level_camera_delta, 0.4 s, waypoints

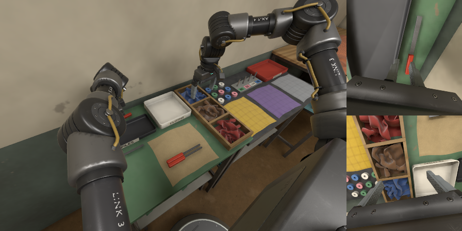R 158 455 576, 0 100 0, -80 0 -60, 110. L -231 561 493, 0 98 19, -56 -16 81, 26. Base. Camera 615, 3 74 67, 100 -5 0

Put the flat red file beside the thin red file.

R500500501 L499503508496496503500 B500500500
